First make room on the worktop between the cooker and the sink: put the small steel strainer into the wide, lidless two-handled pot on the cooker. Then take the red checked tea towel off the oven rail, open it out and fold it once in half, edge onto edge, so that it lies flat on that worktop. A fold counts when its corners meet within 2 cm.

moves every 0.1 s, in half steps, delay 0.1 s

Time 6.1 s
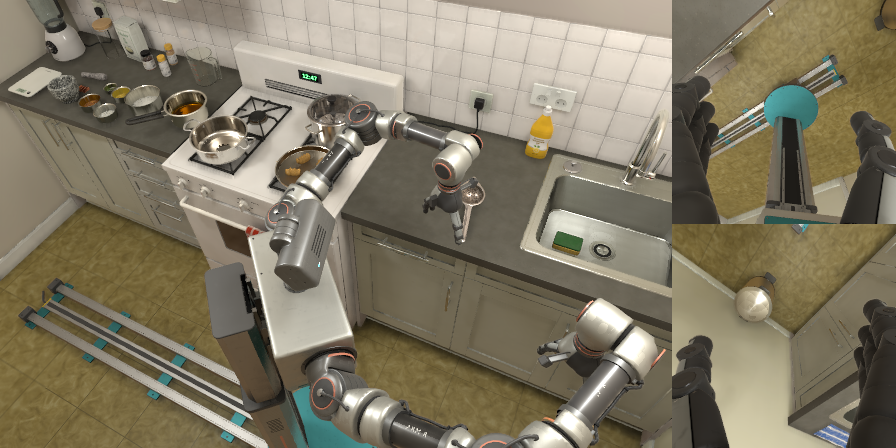C549 R611776371500600500473500596126t500425645i523574647m500574647r477574647e555731311 L563782494502600502542501409123t500571645i523430647m500430647r477430647e509738554

L553508604507464493500t500497501
L553512604507464495500t500492502i500504501m500504501r500504501e480502516
L555518604507466495500t500501499i500500499m500500499r500500499
L555522604509468492500t500499500i500501500m500501500r500501500
L555528602507468493500t500504498i500498499m500498499r500498499
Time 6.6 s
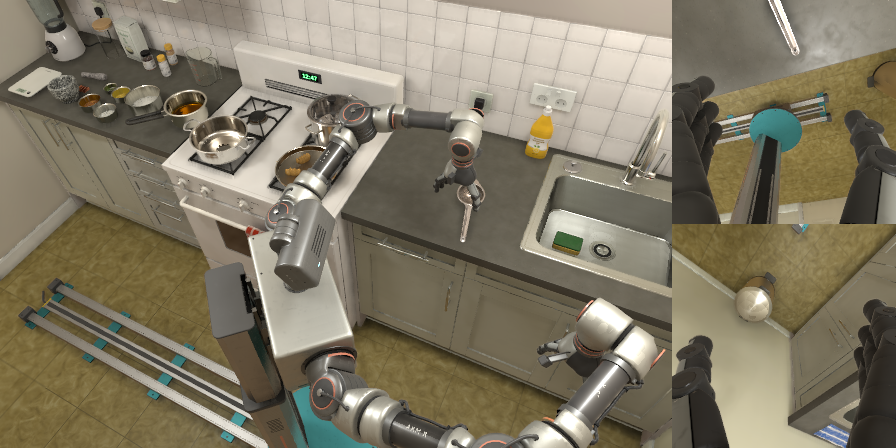C549 R611776371500600500473500596126t500425645i523574647m500574647r477574647e555731311 L578785522505599509569503428115t500566646i523434647m500434647r477434647e505740558

L553532602507468493500
L553538602507470493500
L552542598507470493500
L552544597507472493500
L551546595507474495500
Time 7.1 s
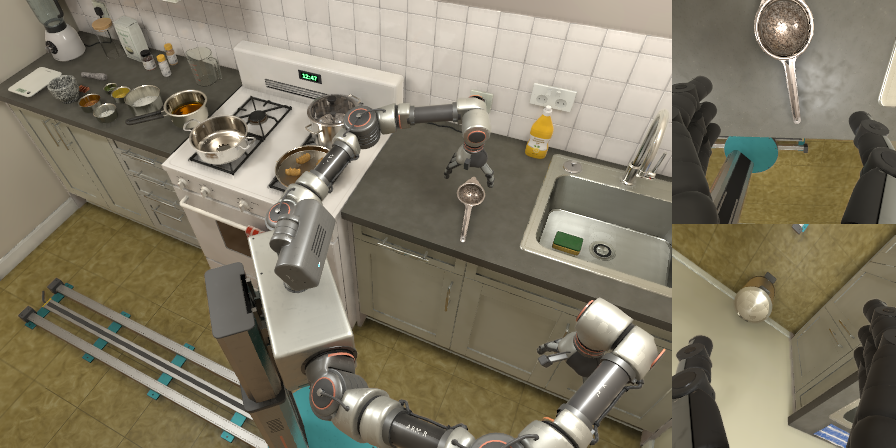C549 R611776371500600500473500596126t500425645i523574647m500574647r477574647e555731311 L592795550507599516587502451119t500569645i523432647m500432647r477432647e507745558

L547544585505476495500
L541538570505478495500
L529528552505484495500
L518518533503492495500
L511508514504496497500
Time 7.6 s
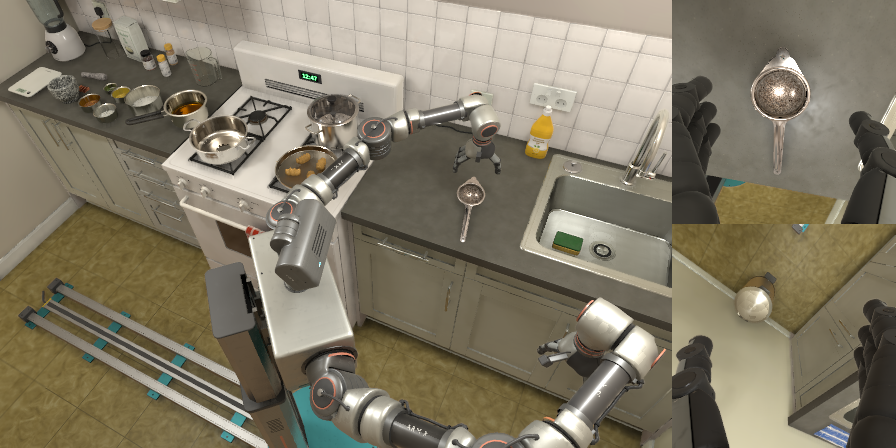C549 R611776371500600500473500596126t500425645i523574647m500574647r477574647e555731311 L603805570506598520595501469119t500569645i523432647m500432647r477432647e516752553

L503502504
hold
hold
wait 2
L502500500
L504500499
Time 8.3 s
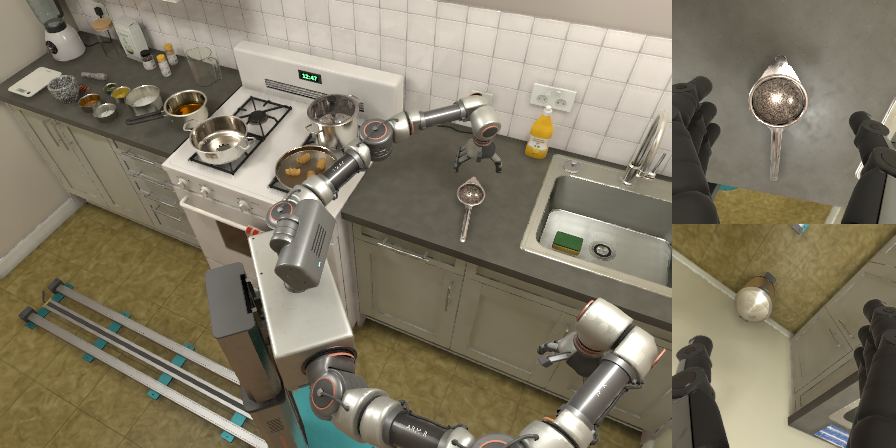C549 R611776371500600500473500596126t500425645i523574647m500574647r477574647e555731311 L603806571507597522595500470119t500569645i523432647m500432647r477432647e517753552

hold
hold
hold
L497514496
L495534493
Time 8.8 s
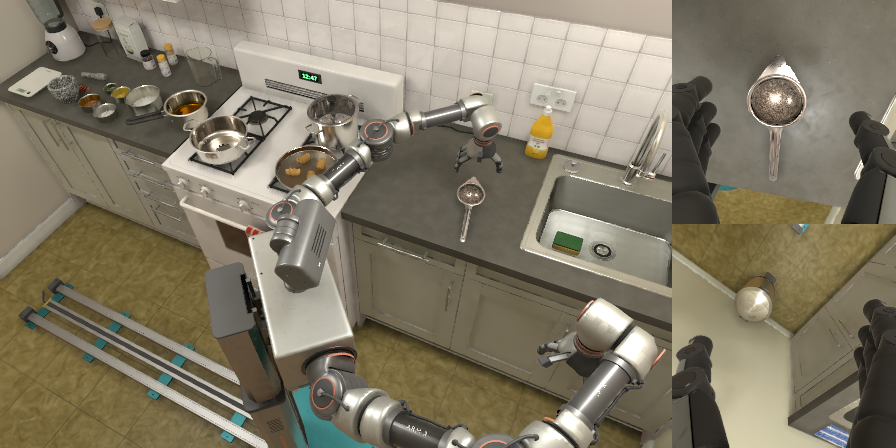C549 R611776371500600500473500596126t500425645i523574647m500574647r477574647e555731311 L604806571507597522595500470119t500569645i523432647m500432647r477432647e517753551

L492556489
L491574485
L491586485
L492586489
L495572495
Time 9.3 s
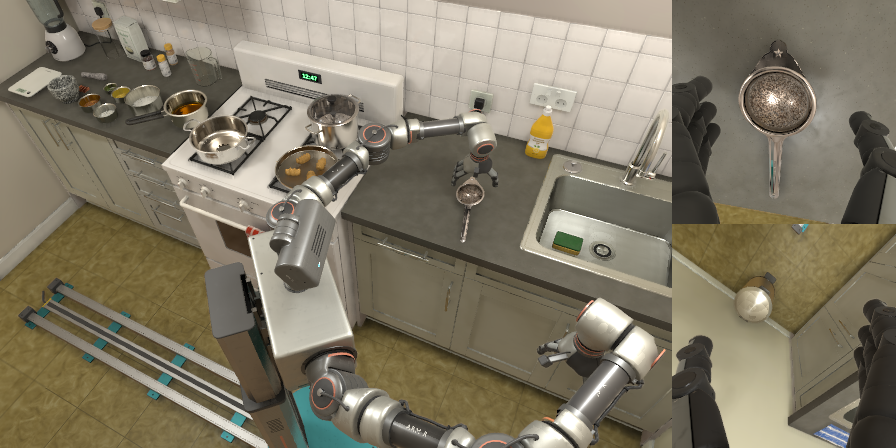C549 R611776371500600500473500596126t500425645i523574647m500574647r477574647e555731311 L602822568507597522595500470119t500569645i523432647m500432647r477432647e515760555

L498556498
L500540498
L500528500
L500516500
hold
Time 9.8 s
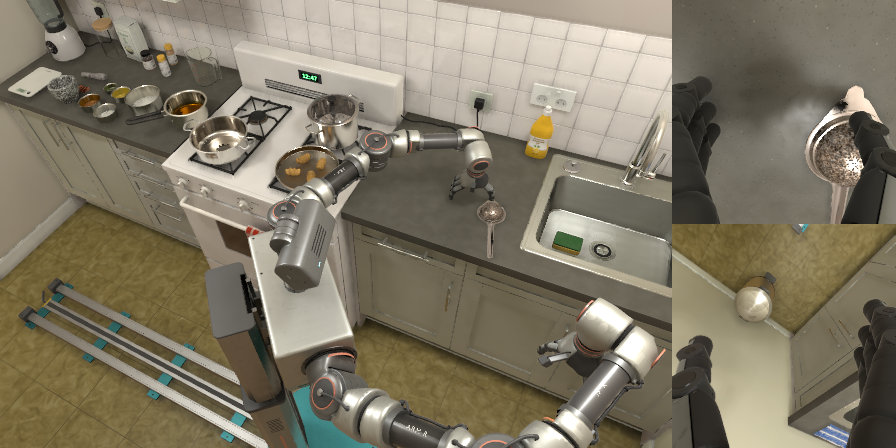C549 R611776371500600500473500596126t500425645i523574647m500574647r477574647e555731311 L601837567507597522595500470119t500569645i523432647m500432647r477432647e515767555

hold
hold
L500490500
L500480500
L500476500
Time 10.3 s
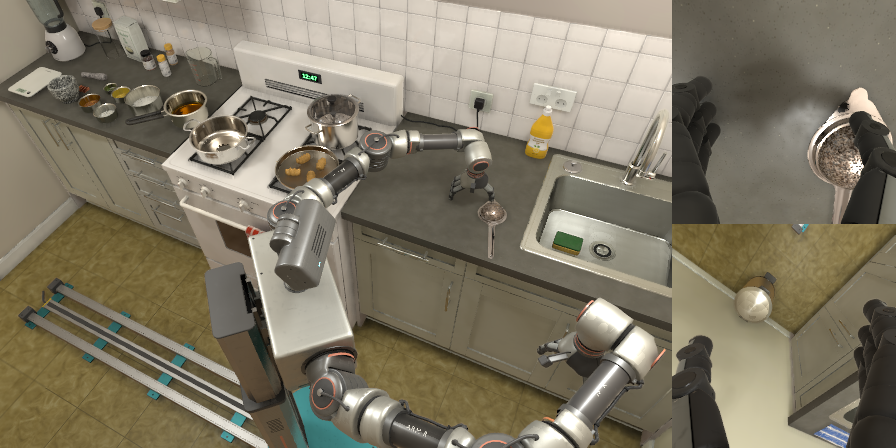C549 R611776371500600500473500596126t500425645i523574647m500574647r477574647e555731311 L601836567507597522595500470119t500569645i523432647m500432647r477432647e515767555

L500476500
L500476500
L502476498
L503468495
L504458489
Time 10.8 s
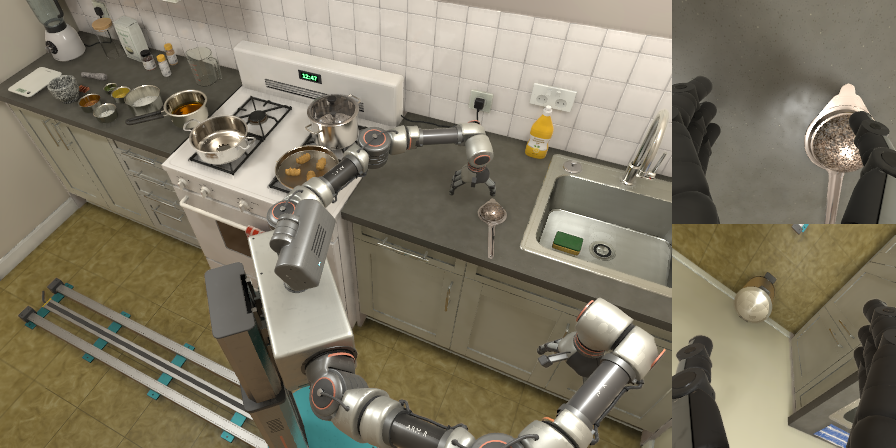C549 R611776371500600500473500596126t500425645i523574647m500574647r477574647e555731311 L601829567507597522595500470119t500569645i523432647m500432647r477432647e515764555

L510444478
L516436467e515460479
L517436460e518462476
L518444462
L514460473
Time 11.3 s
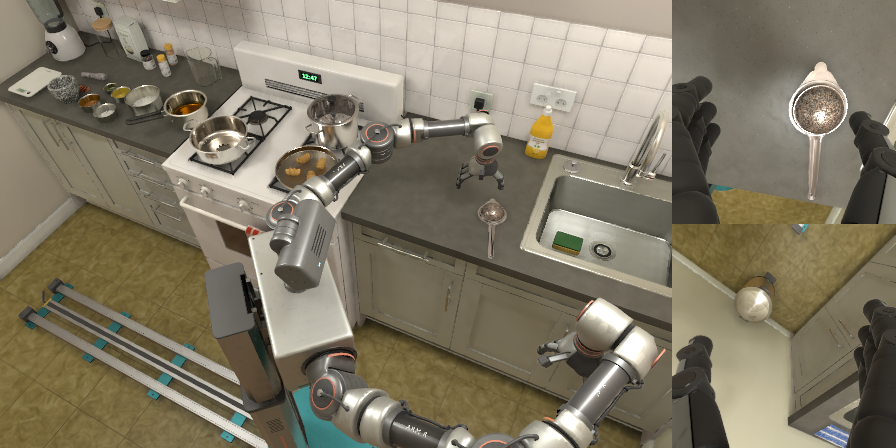C549 R611776371500600500473500596126t500425645i523574647m500574647r477574647e555731311 L605813559507597522595500469119t500569645i523432647m500432647r477432647e517755552

L509474482
L505488491
hold
hold
hold
R500500502 B504497500
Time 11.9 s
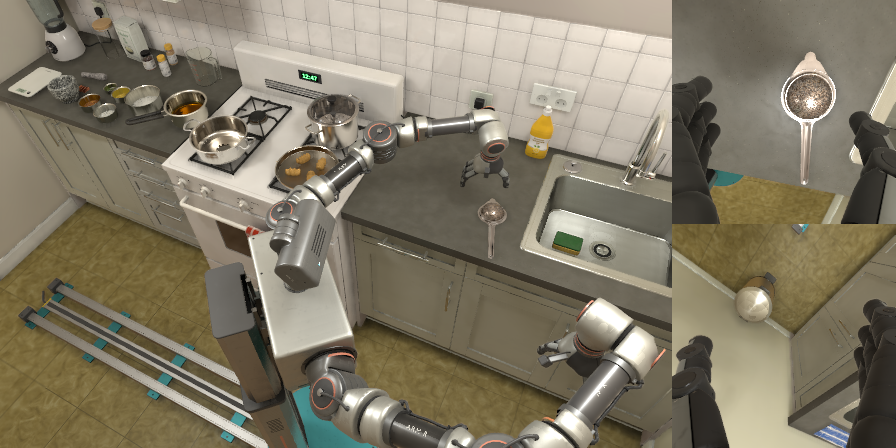C549 R611776371500600500473500596126t500425645i523574647m500574647r477574647e555731311 L606808556507597522595500470119t500569645i523432647m500432647r477432647e520753548

B513488499
B523478499
L509502494 B529473499
B527474499
B518482499
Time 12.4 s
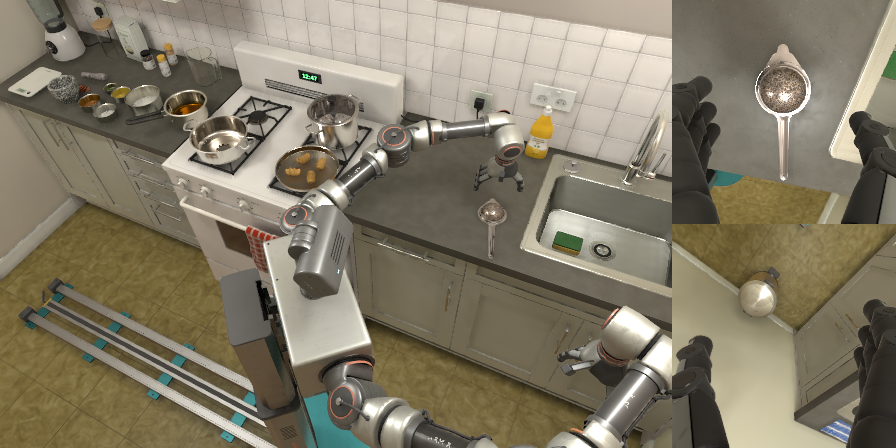C549 R624776364500600500474500596126t500425645i523574647m500574647r477574647e565731306 L619809549507597522595500469119t500569645i523432647m500432647r477432647e530753543

hold
hold
hold
hold
hold
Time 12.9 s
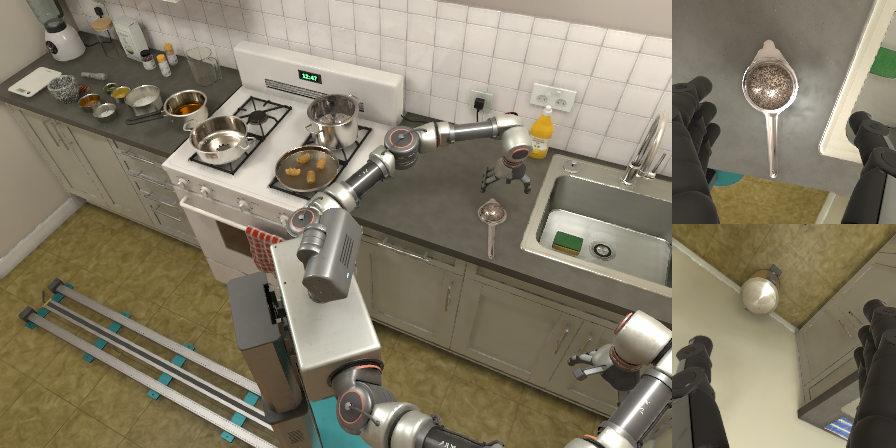C549 R626775363500600500474500596126t500425645i523574647m500574647r477574647e571731302 L621808548507597521595500469119t500569645i523432647m500432647r477432647e536752540

hold
hold
hold
hold
hold
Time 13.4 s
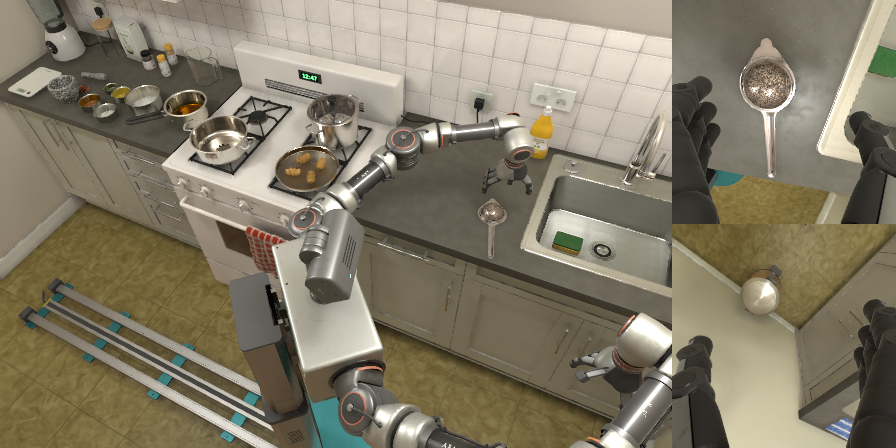C549 R627775362500600500474500597126t500425645i523574647m500574647r477574647e571731302 L622808547507597522595500469119t500569645i523432647m500432647r477432647e536753540

L498514500494498501500t500497500i500501500m500501500r500501500
L491532506489496504500t500494501i500503501m500503501r500503501
L480554514483492505500t500497500i500502500m500502500r500502500
L475570519477490506500t500497501
L479582518477492506500t500492502i500504501m500504501r500504501
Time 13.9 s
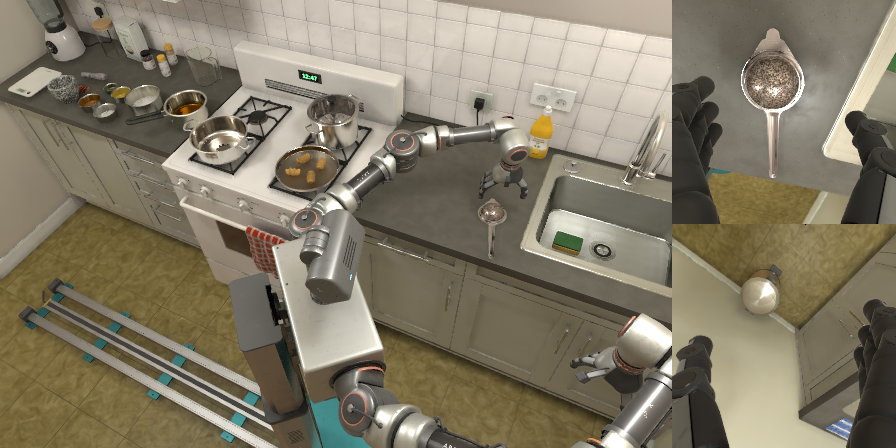C549 R627776362500600500474500597126t500425645i523574647m500574647r477574647e571731302 L620817548503599512596500473113t500565645i523435647m500435647r477435647e535757542

L484584513482494503500t500500499i500501500m500501500r500501500
L491568506490496502500t500499500i500502500m500502500r500502500
L496548501496498501500t500504498i500500499m500500499r500500499
L498534500t500503499
L498528500
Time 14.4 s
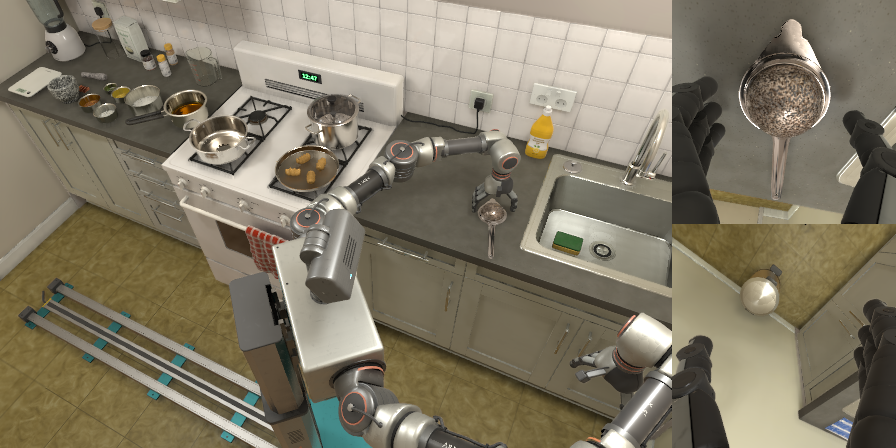C549 R627776362500600500474500597126t500425645i523574647m500574647r477574647e571731302 L617835550500600500597500477110t500564645i523437647m500437647r477437647e534769544

L500524500t500501500
L500522500
L500514500
hold
L500500500
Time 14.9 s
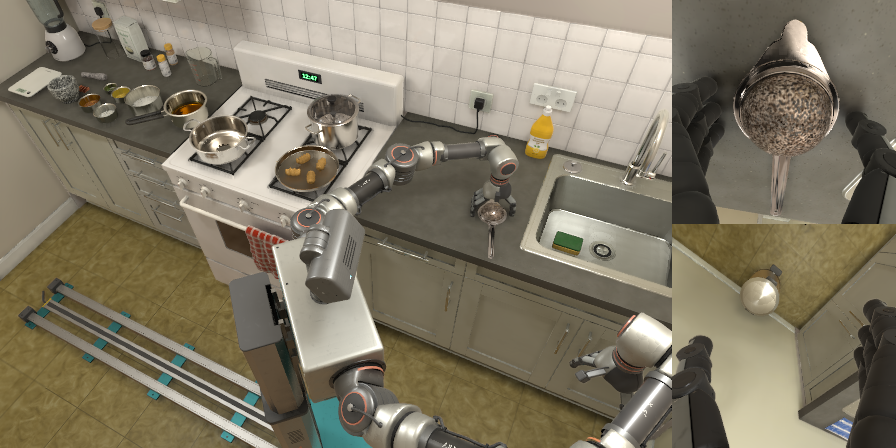C549 R627776362500600500474500597126t500425645i523574647m500574647r477574647e571731302 L616841550500600500597500477112t500566645i523436646m500436646r477436646e534772543

hold
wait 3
L498500500
hold
hold
hold
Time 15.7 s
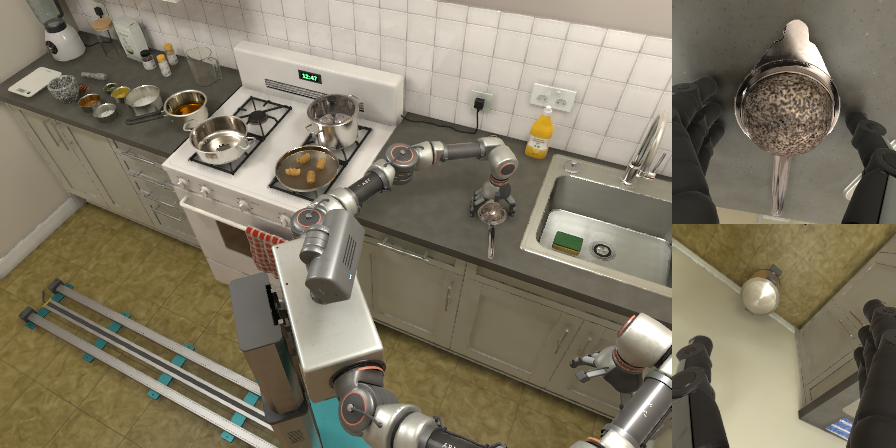C549 R627776362500600500474500597126t500425645i523574647m500574647r477574647e571731302 L616841550500600500597500477112t500566645i523436646m500436646r477436646e534772544

Lt500494500i500506500m500506500r500506500
hold
Li500506500m500506500r500506500
Li500506500m500506500r500506500
Lt500498500i500506500m500506500r500506500
Lt500498500i500506500m500506500r500506500
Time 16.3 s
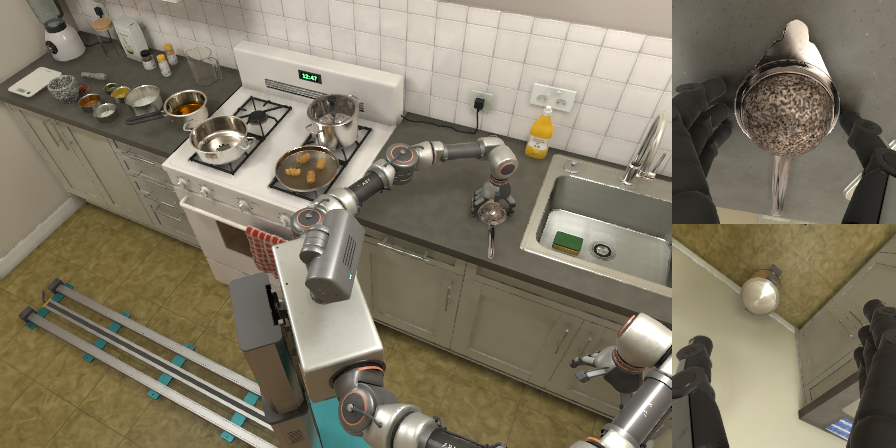C549 R627776362500600500474500597126t500425645i523574647m500574647r477574647e571731302 L616841550500600500597500477098t500560645i523444646m500444646r477444646e534772544

Lt500497500i500506500m500506500r500506500
Lt500496500i500506500m500506500r500506500
Lt500495500i500506500m500506500r500506500
Lt500495500i500506500m500506500r500506500
Lt500495500i500506500m500506500r500506500
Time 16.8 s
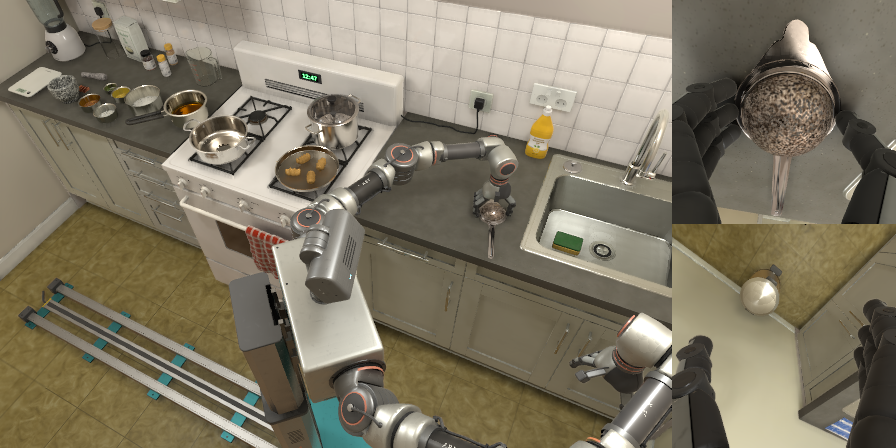C549 R627776362500600500474500597126t500425645i523574647m500574647r477574647e571731302 L616841550500600500597500477086t500556645i523453646m500452646r477453646e534772544

L500500500t500494500i500506500m500506500r500506500
Lt500494500i500505500m500506500r500505500
Lt500494500i500505500m500505500r500505500
Lt500499500i500505500m500501500r500505500
Li500505500r500500501
Lt500493500i500502500m500502500r500502500
Lt500484500i500505500m500506500r500505500
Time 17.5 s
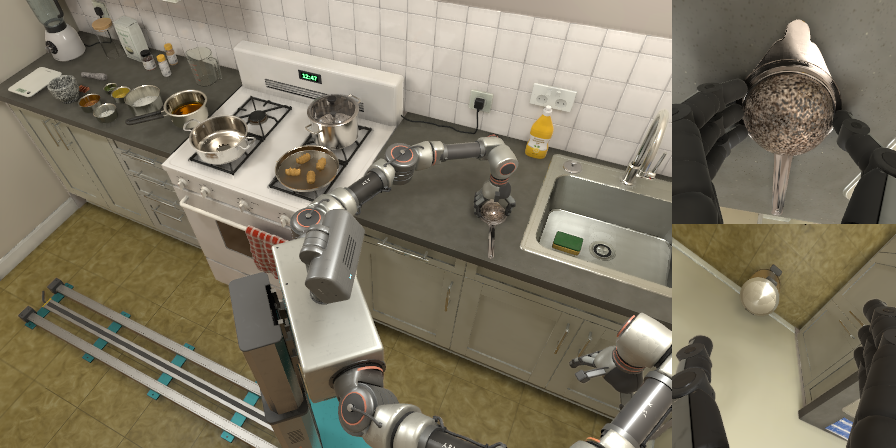C549 R627776362500600500474500597126t500425645i523574647m500574647r477574647e571731302 L616840550500600500597500477077t500552645i523461646m500457646r477459647e534772544

Lt500477499i500509499m500510500r500509499
Lt500477499i500510499m500511500r500511499
L500496500t500478498i500512498m500512499
L500486500i500512499r500512499
L500474500m500513499
L500464500
L500458500
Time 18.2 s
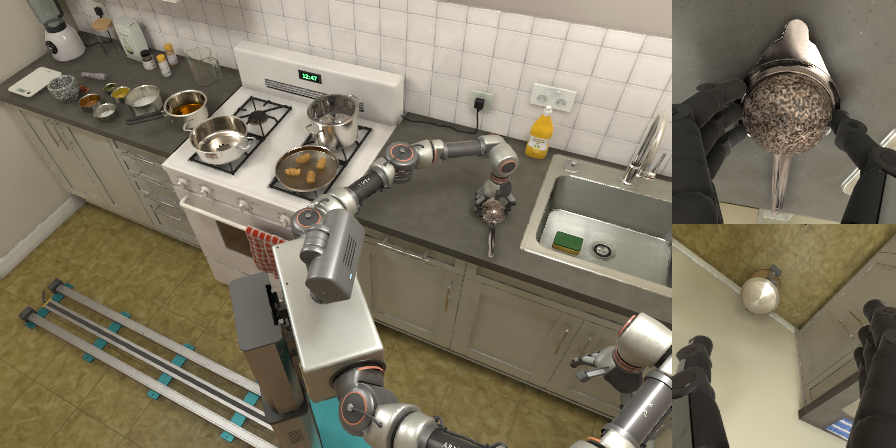C549 R627776362500600500474500597126t500425645i523574647m500574647r477574647e571731302 L616837550500600500597500478076t500550645i523460647m500456647r477458647e534770544

L500452500
L500462500
L500482500
hold
hold
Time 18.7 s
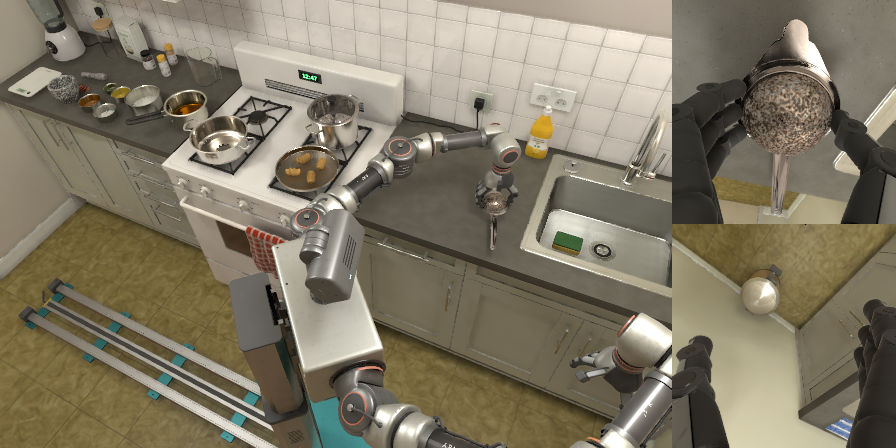C549 R627776362500600500474500597126t500425645i523574647m500574647r477574647e571731302 L616828550500600501597500478076t500549645i523460647m500456647r477458647e533766544

L500486500
L500466498
L500442498
L500422500
L500410498498498500500
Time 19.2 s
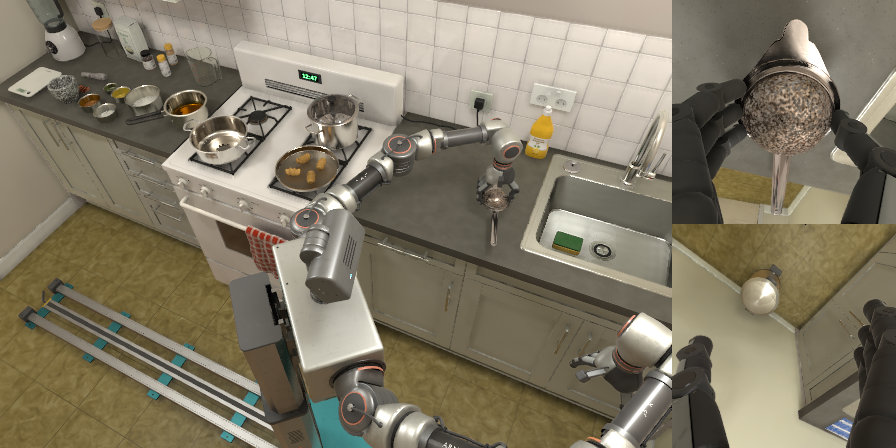C549 R627776362500600500474500597126t500425645i523574647m500574647r477574647e571731302 L616821550500600500597500478076t500549645i523460647m500456647r477458647e533762544

L495404497498492500500
L491408494496480501500
L484416489494468499500
L481432485493462497500
L479448485492460499500
